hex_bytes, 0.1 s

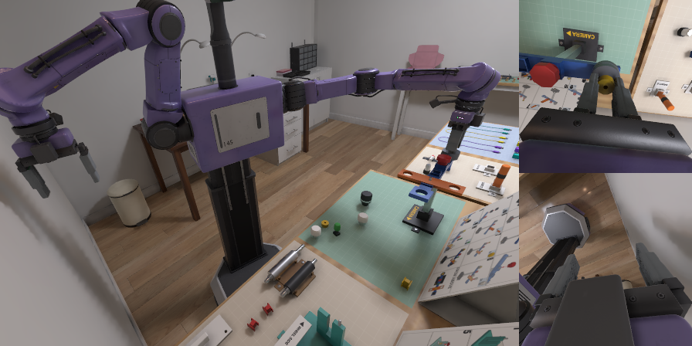R -478 285 475, 0 100 0, -88 0 -48, 94. L 611 416 737, -2 100 -2, 76 3 65, 25. Base. Camera 682, -5 53 85, 100 10 0

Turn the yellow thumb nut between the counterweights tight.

8008008008008008000008008008007FC800A99FFC800800800
